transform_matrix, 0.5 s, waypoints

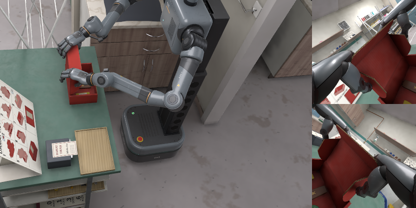R 648 -38 182, 42 22 -88, 76 44 47, 54, tips 16 11 123, 27 82 125, 6 82 125, -16 82 121. L 654 142 181, 40 -24 -88, -75 46 -47, 54, tips 16 -11 123, 27 -82 124, 6 -82 125, -16 -83 121. Base. Camera 783 1263 1580, -31 -52 -79, -95 25 20
right matrix: -0.493 0.763 0.418 0.648 0.870 0.439 0.224 -0.038 -0.013 0.475 -0.880 0.182; gripper: 0.054; thumb: 0.016 0.011 0.123; index: 0.027 0.082 0.125; middle: 0.006 0.082 0.125; ring: -0.016 0.082 0.121
left matrix: -0.518 -0.755 0.402 0.654 -0.855 0.460 -0.239 0.142 -0.004 -0.468 -0.884 0.181; gripper: 0.054; thumb: 0.016 -0.011 0.123; index: 0.027 -0.082 0.124; middle: 0.006 -0.082 0.125; ring: -0.016 -0.083 0.121
base: 0.000 0.000 0.000

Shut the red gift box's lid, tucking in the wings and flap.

right matrix: -0.451 0.540 0.711 0.609 0.873 0.434 0.224 -0.039 -0.187 0.721 -0.667 0.168; gripper: 0.053; thumb: 0.018 0.012 0.124; ring: -0.016 0.083 0.121
left matrix: -0.483 -0.526 0.700 0.617 -0.857 0.448 -0.255 0.140 -0.179 -0.723 -0.667 0.170; thumb: 0.019 -0.012 0.124; middle: 0.006 -0.081 0.124
